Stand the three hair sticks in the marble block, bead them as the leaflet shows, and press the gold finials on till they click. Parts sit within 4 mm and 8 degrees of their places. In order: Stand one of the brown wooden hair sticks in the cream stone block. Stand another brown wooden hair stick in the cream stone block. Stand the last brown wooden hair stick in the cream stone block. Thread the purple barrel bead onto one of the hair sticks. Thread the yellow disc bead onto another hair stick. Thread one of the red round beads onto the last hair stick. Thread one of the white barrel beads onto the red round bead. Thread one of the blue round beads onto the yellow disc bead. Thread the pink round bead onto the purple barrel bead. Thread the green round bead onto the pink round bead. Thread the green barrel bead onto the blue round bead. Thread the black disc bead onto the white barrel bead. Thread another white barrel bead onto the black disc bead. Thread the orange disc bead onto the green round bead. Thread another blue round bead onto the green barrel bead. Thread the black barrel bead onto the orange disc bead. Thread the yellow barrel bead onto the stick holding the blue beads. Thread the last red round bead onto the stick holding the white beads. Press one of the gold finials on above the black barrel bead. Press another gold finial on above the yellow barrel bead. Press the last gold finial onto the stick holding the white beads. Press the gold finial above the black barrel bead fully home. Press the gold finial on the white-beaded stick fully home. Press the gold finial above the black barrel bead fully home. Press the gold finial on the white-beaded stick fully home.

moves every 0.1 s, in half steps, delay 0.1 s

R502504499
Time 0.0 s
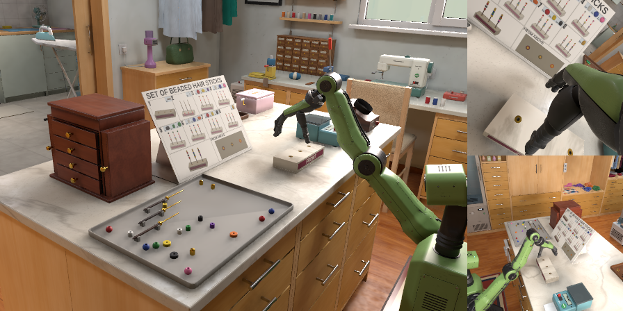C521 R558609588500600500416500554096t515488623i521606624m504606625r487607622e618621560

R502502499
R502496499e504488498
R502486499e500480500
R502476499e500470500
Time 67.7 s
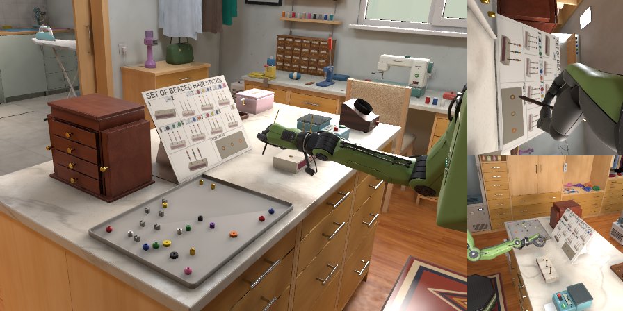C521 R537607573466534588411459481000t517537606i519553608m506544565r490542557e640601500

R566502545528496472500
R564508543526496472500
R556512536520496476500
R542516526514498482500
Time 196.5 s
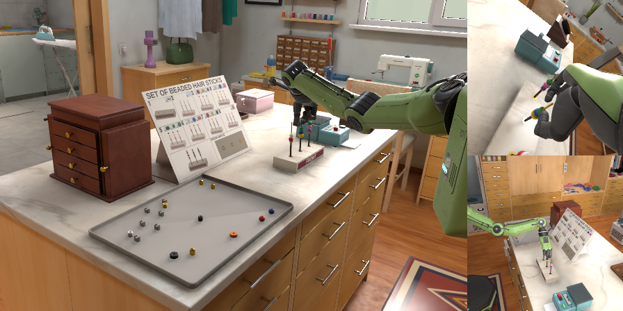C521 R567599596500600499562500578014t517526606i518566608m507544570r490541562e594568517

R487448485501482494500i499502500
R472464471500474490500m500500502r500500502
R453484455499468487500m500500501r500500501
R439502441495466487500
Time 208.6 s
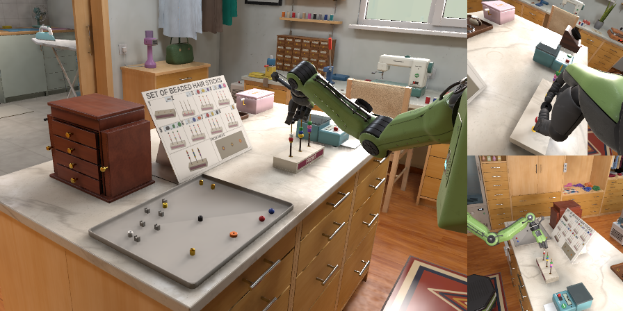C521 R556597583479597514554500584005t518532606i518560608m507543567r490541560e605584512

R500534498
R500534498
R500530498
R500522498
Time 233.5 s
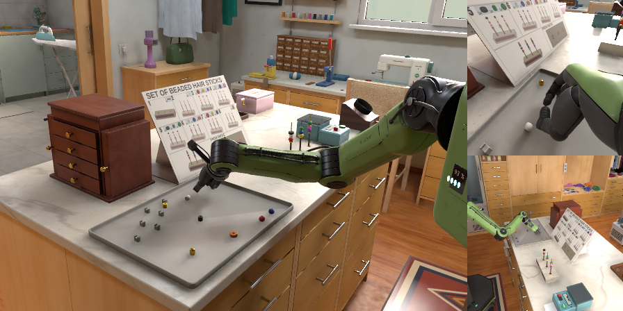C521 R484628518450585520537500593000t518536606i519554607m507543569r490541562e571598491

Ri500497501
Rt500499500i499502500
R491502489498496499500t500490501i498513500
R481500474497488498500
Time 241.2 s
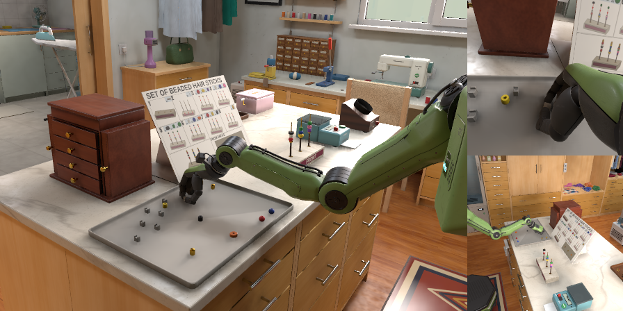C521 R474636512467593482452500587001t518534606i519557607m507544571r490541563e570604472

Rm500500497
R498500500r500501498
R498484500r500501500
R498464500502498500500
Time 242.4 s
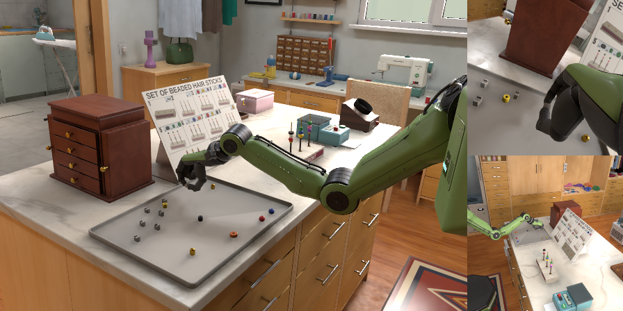C521 R476625513478597504425480563001t518534606i518557608m507544568r490542561e572606472

R507500497527474492500
R505500497527474492500
R507502497528474490500
R507502497528474490500
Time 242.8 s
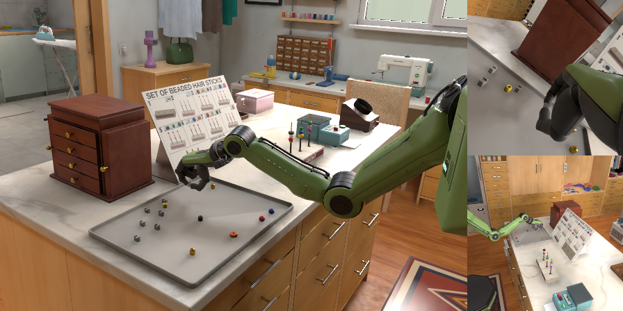C521 R478625513482596520413475543001t518534606i518557608m507544568r490542561e574607471

R507502497530474490500
R507502497530474490500
R507502497530476490500
R506504499530476490500
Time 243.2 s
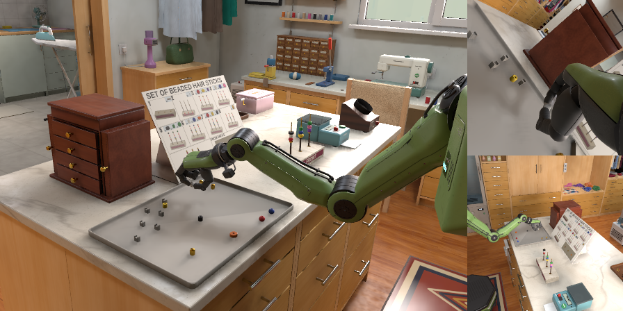C521 R479624513483591537405475520001t518534606i518557608m507544568r490542561e576610470

R506504499530476490500
R508504497530476490500
R508506497530476488500
R508506497530476488500
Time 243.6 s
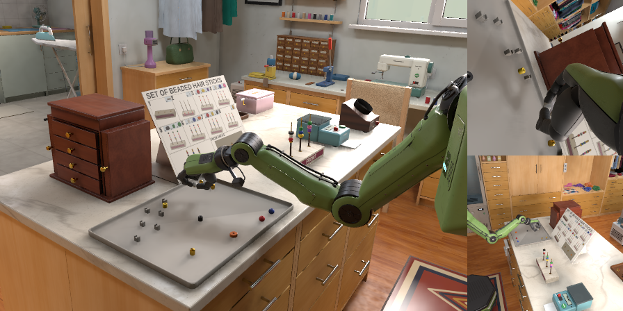C521 R481624514482583553402480498001t518534606i518557608m507544568r490542561e579612469

R508508499530478488500
R508512499530478488500
R510514499530478488500
R510520497528480488500
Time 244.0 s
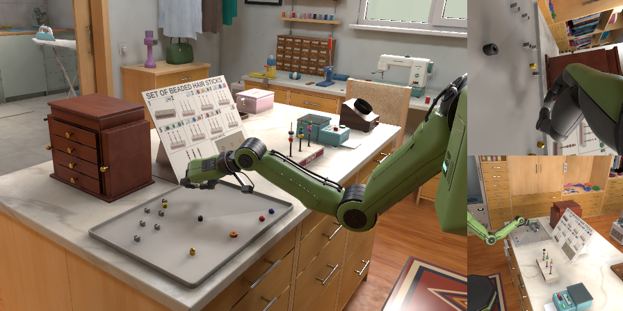C521 R483626514479571567403491478001t518534606i518557608m507544568r490542561e582614467

R508520497520484489500
R507518497513490492500
R504512499507494495500
hold
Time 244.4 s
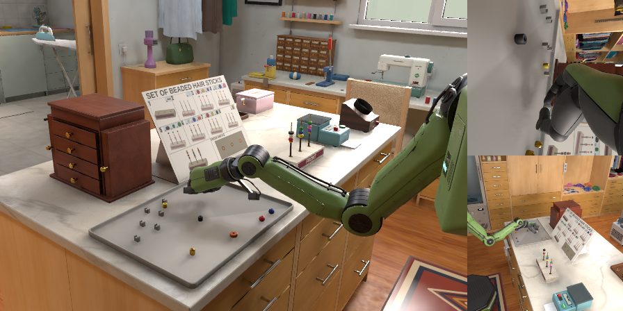C521 R484629514477564573405500470001t518534606i518557608m507544568r490542561e584616466

hold
hold
R498516498
R499528496
R501532496500498500500
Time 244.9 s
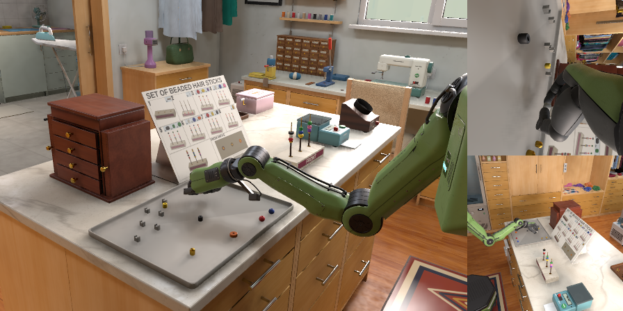C521 R484631514477565573405500469001t518534606i518557608m507544568r490542561e584616465

R500526498
R500518498
hold
hold
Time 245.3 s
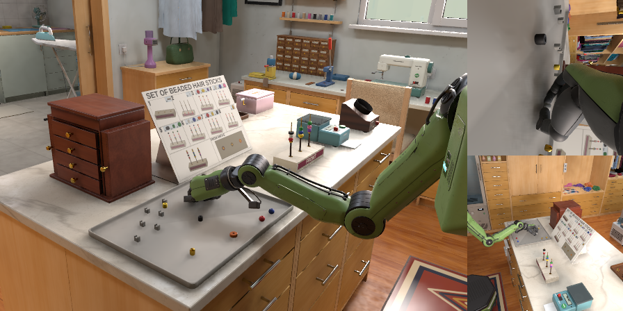C521 R484634514476564573405500469001t518534606i518557608m507544568r490542561e585616465

Ri500499500
Rt501500500i500499500
R498502500t500498500i500502500
R498498500t500496501i500503500
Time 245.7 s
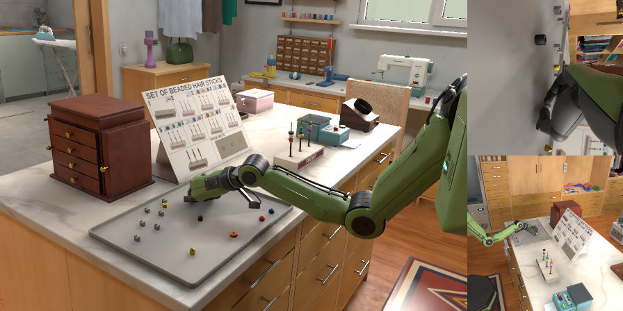C521 R484634514476564573405500469002t518534606i518558608m507544568r490542561e585616465

R500482500t500495501i500504500
R500464500500502502500t500496500i499506500m500500502r500499501
R500462500492508503500m500500504r500499503
R498470502483514504500m500500504r500499504
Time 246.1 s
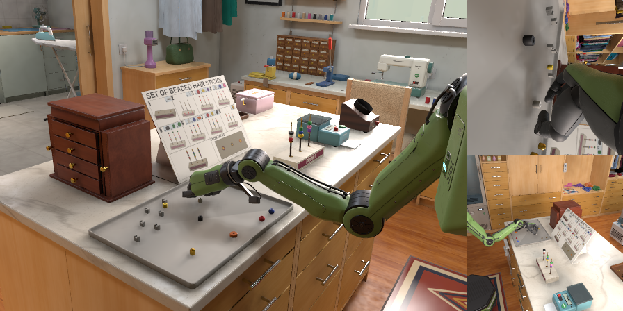C521 R484629513477566572404499471010t518528606i518564608m507544570r490541562e584616466

R497482504475518503500m499500504r500499504
R497492504471522504500
R498498502469524504500t500501500
R500500502469526504500m500500501
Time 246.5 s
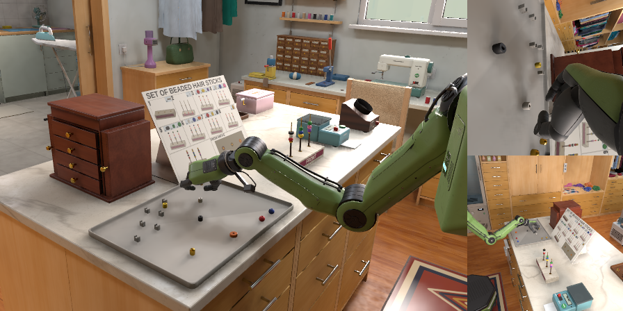C521 R484626514486578560401492487011t518528606i517565608m506544574r490540566e580613468

R500500502469526502500
R500502502471526502500
R500504502471526502500
R500504502471528502500
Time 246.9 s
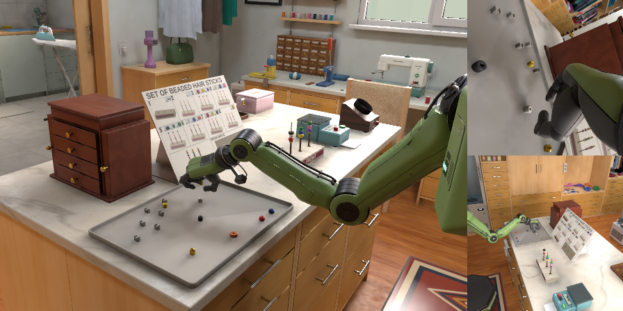C521 R484627514494590544401490508010t518529606i517565608m506543574r490540566e576610470

R500502502473528502500
R502504500473528502500
R502504502474530500500
R502504502474530500500
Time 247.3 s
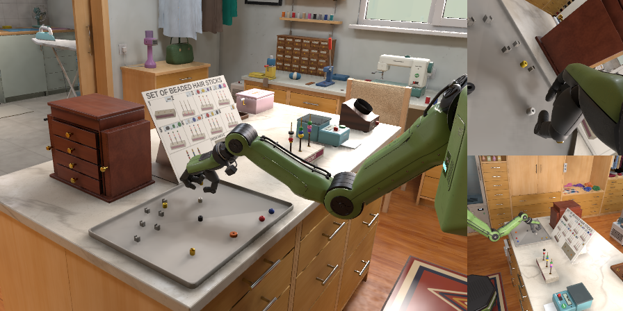C521 R485627513501597526405493531010t518529606i517565608m506543574r490540566e573606472

R502502502476528501500
R502504502480526499500
R502504502484522500500
R502502500488516500500
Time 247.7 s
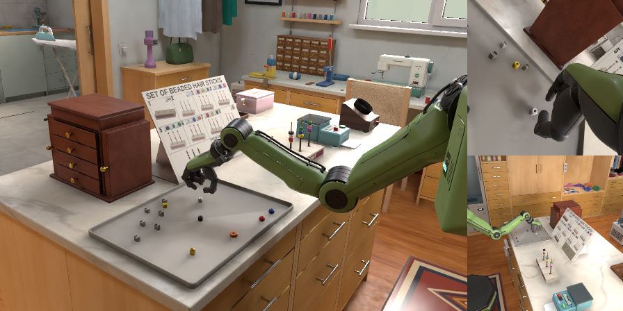C521 R485628513504599510413499549010t518529606i517565608m506543574r490540566e570604473

hold
R500502500498502500500
hold
R500502500
R500504500
R501520496500498500500
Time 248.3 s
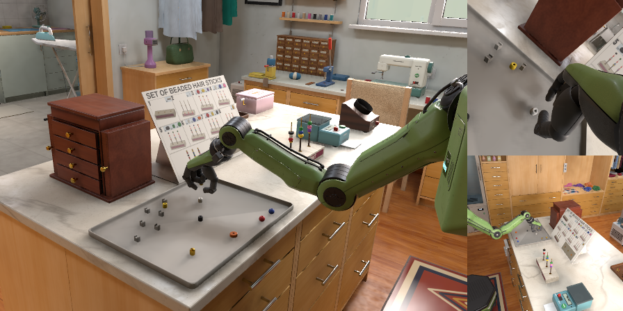C521 R485628513505600507415500552010t518529606i517565608m506543574r490540566e570603473

R499536492
R499542492500496500500
R499534496
R500522498
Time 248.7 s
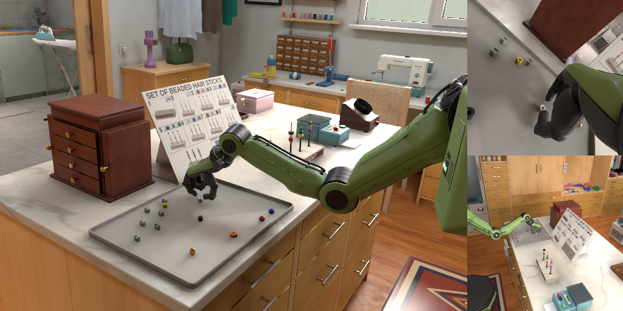C521 R485634512505600508414500550010t518529606i517565608m506543574r490540566e571605472

hold
hold
Rt500504500i501496500
Rt500505500i501495500
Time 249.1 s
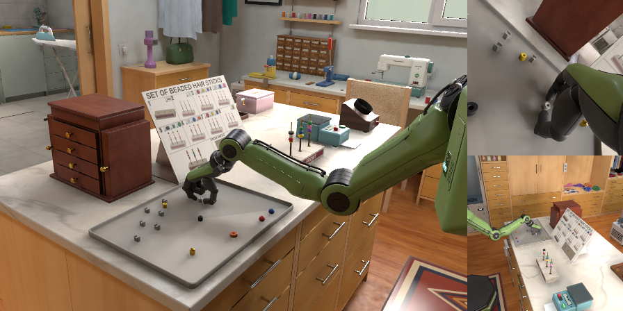C521 R486636512504600508414500550009t518530606i518564608m506543574r490540566e572605472

Ri501495500
Ri500495500
Ri500495500
Rt499501500i500495500
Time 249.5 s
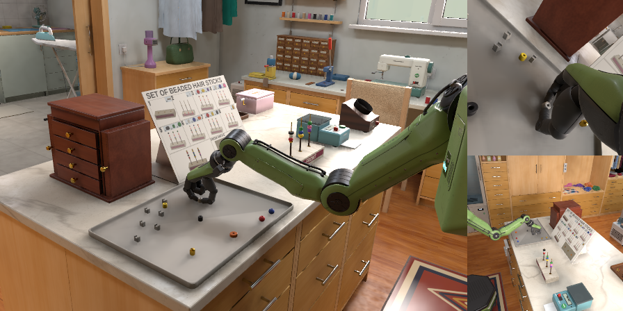C521 R486636512504600508414500550002t518534606i518558608m506543574r490540566e572605472

Rt500499499i500499499
Rt500502498i500498498m500500497r500501498
R498500500r500500497
R498482500t501504499i501497499m500500497r500500497
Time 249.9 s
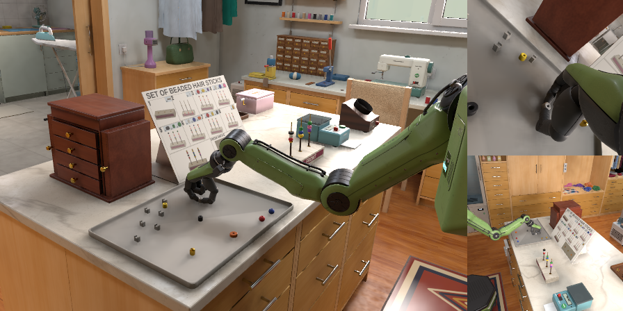C521 R485636512505600507414500550001t518534605i518557607m506544572r490540564e572605472

R501460504500504500500i501496499m500500497r500500497
R514446518496514497500t500503499m500500497r500500497
R529440536493524495500m500500497r500500497
R546444557493532493500t500504499i500496498m500500497r500501497
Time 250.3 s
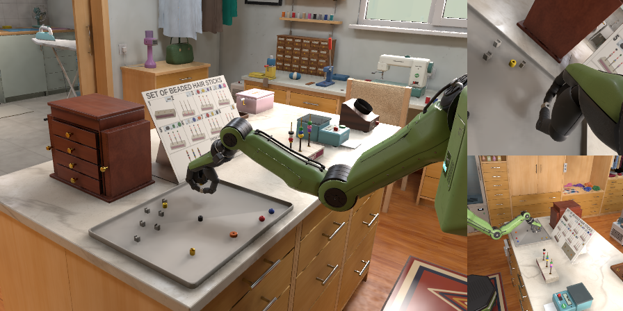C521 R488625515507600505418503558001t518534606i519557608m506544568r490540560e570602476

R559452569495536491500
R566458576497536492500m500500497
R570462577499536492500m500501498r500501499
R572462575499536492500
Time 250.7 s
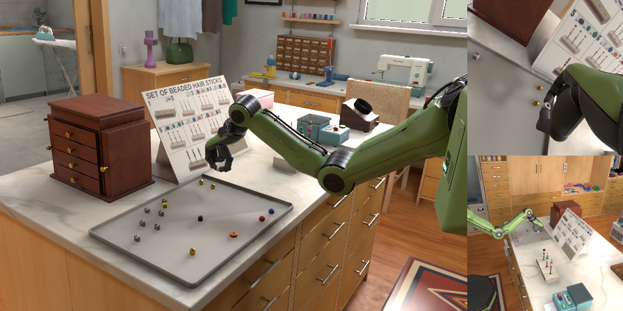C521 R501616530512599499436508577001t518534606i518557608m506544565r490542558e573597486

R572464575499536492500
R574464575501536494500
R576464573501538494500
R577464571503538496500
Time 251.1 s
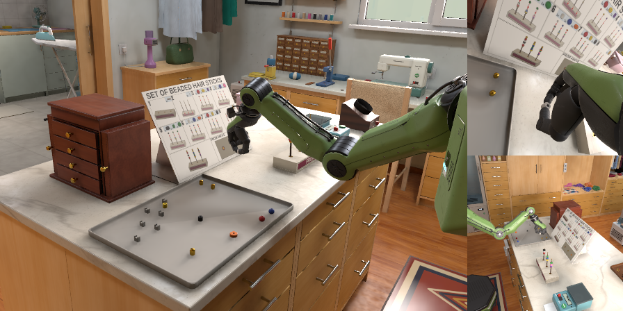C521 R516608546516599495460511591001t518534606i518557608m506545565r490542557e578591496

R577462570505538497500
R577462568504538499500
R578464566506538499500
R580466564506536501500
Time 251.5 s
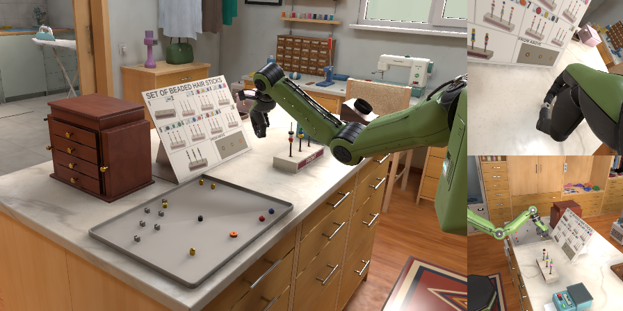C521 R532599560515599494486508599001t518534606i518557608m506545565r490542557e585584505

R578466562508536501500
R578466560508536503500
R577470557508536503500
R573480555508536503500
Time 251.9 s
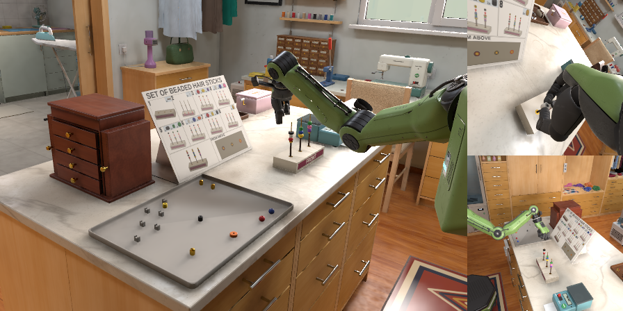C521 R548592573512599495513503599001t518534606i518557608m506545565r490542557e592578512

R564490547508532503500
R548502533506526503500
R531510521504518503500
R517510508
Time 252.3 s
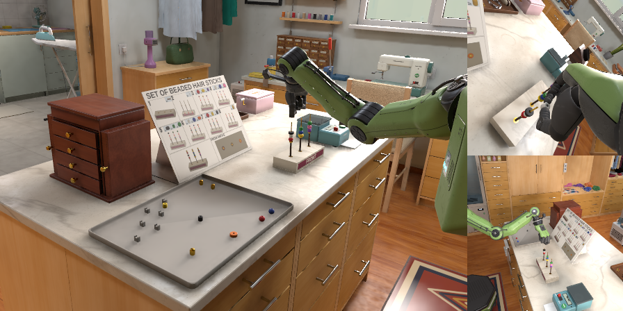C521 R558591581508600497532501595001t518534606i518557608m506545565r490542557e597575515

hold
R500502498500500500500
hold
hold
R494508499500496500500
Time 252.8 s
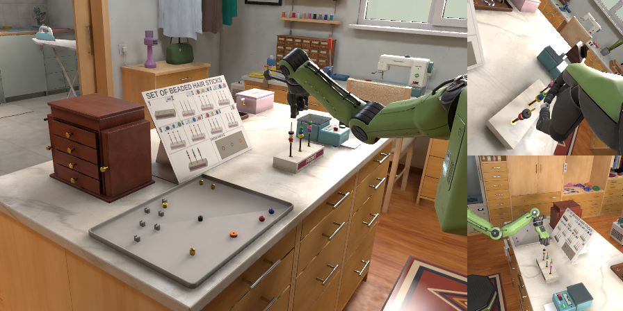C521 R558592582508600497533500594001t518534606i518557608m506545565r490542557e597575515

R488514500500492500500
R490518501
R496516499
R500516500
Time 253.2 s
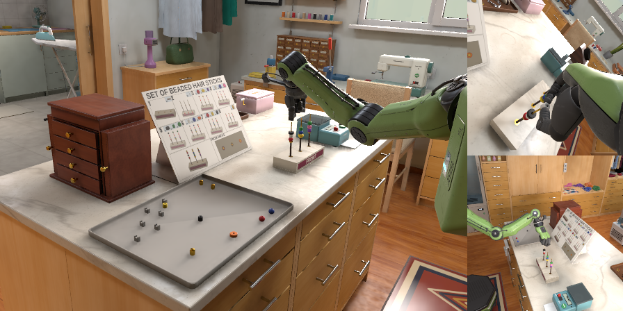C521 R556594582509600497529500596001t518534606i518557608m506545565r490542557e597576514

R502516498500502500500
R502512498
hold
hold
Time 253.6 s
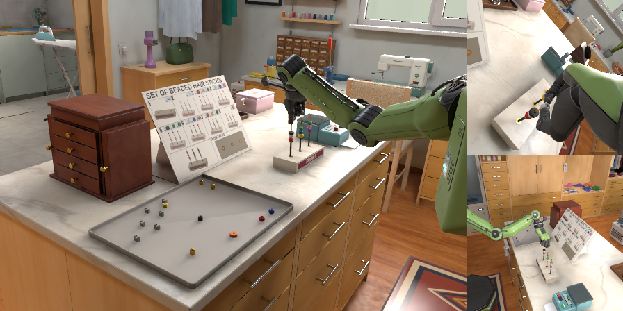C521 R556596582509600497530500595001t518534606i518557608m506545565r490542557e597577514

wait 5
R500510498
R500520498500502500500
R500526500
R500526500500502500500
R500524498
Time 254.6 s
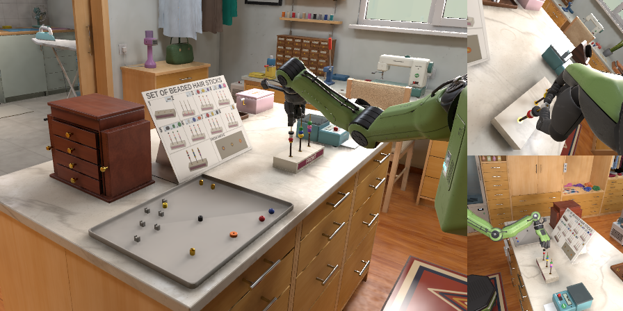C521 R556600582509600497531500595001t518534606i518557608m506545565r490542557e597578513

R500520498
R500514498502502500500
R502508498
R502504498500502500500
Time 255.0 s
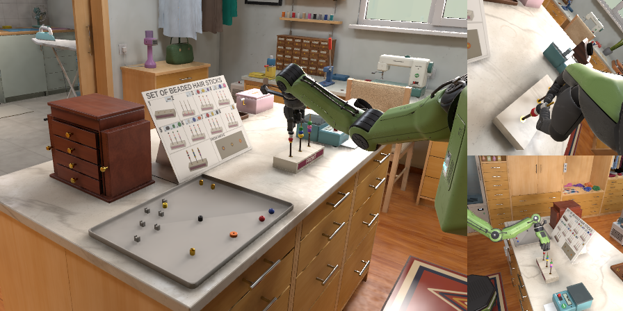C521 R557603582509600497533500595001t518534606i518557608m506545565r490542557e598580513

hold
hold
R500500500t501503499i501497499
Rt500501500i500499500
R500498500t500499500i500501500
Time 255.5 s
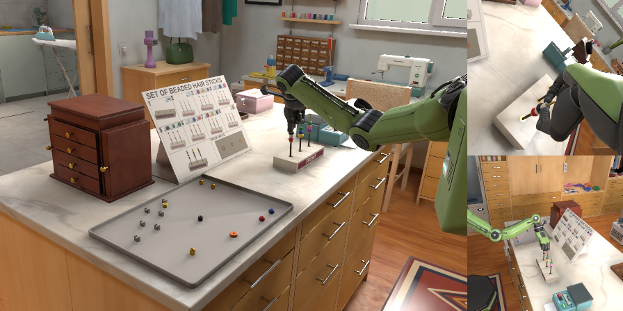C521 R557603582509600497533500594002t518534607i519557608m506545565r490542557e598579513

R500494498t500498500i500502500
R500480498500498500500t500496501i500503500
R500464498500496500500t500495501i499504500
R499454496502490498500t500494500i499508499m500499504r500499504
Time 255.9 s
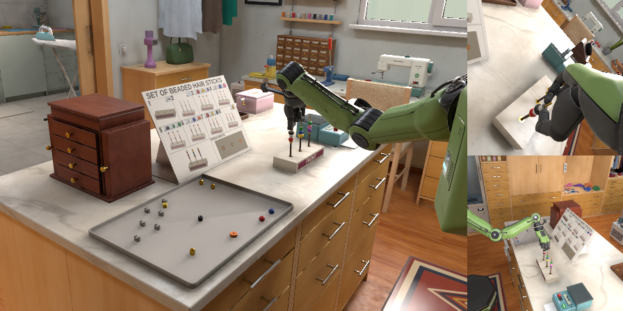C521 R557599582509600497532500595007t518530607i518561608m506545565r490542557e597578514

R495454489505484497500t500497499m500500506r500499505
R485470476503476492500m500500506r500499506
R475488460502468488500m500500505r500499505
R465506445500464486500m500499504
